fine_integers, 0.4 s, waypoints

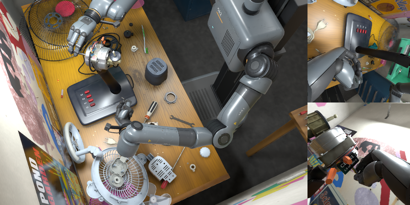R 719 -65 397, 64 52 -57, 34 47 82, 1, tips 17 39 123, 24 55 124, 6 56 124, -14 43 56. L 586 117 249, -50 -86 5, -32 24 91, 0, tips 17 -39 107, 24 -50 109, 6 -45 65, -13 -42 58. Base. Camera 675 587 1384, -16 -35 -93, -94 33 4
71928,-6506,39729,8793,22667,11102,58,1697,3879,12274,2427,5548,12398,560,5625,12354,-1358,4307,5631,58623,11743,24910,13526,-6867,-927,0,1680,-3924,10672,2422,-5023,10852,560,-4482,6535,-1348,-4239,5799,0,0,0

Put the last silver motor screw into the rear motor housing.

72539,-5425,39688,6831,24045,11818,0,2237,6744,10887,2329,4095,11758,560,4316,11668,-1348,4311,5623,58271,9313,29150,11892,-2872,-2179,13,1749,-4124,10576,2421,-4718,10651,560,-4490,6537,-1328,-4153,5788,-3,4,2
